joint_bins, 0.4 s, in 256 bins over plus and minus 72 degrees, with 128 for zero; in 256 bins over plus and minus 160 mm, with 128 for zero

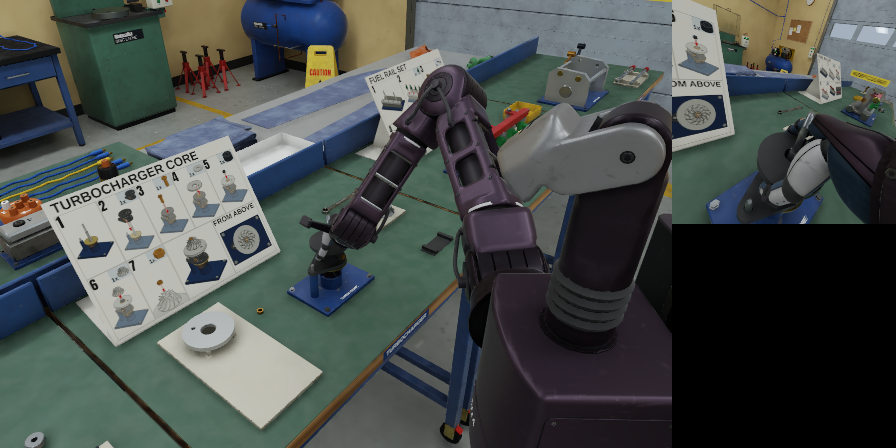R joints -7 122 -32 131 -141 70 -7, 338 -501 109, 42 -21 -88, -18 -97 15, 65, tips 15 6 103, 19 87 104, 2 81 105, -12 76 102, -24 88 86. Torso joints 647. Base. Camera 252 360 716, 6 -84 -54, -100 -5 -3

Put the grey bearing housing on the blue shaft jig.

127 127 128 127 128 128 128 229 131 118 129 129 138 126 127 141 128 127 135 128 128 131 125 128 128 128 128
